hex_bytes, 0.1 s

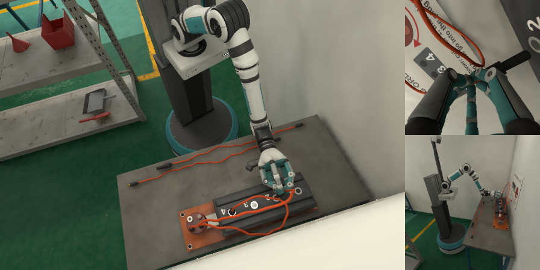R 203 802 178, 18 0 -98, 98 -1 18, 8, tips 0 -7 141, 10 -7 144, 9 11 144, -11 11 145, -10 -6 144. Base. Camera 1828, -8 89 45, 100 9 0

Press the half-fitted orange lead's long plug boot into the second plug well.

800800800800800800FFF8007F280D8147F981480D80D80D7F980D80E7EC7FF80D800800800
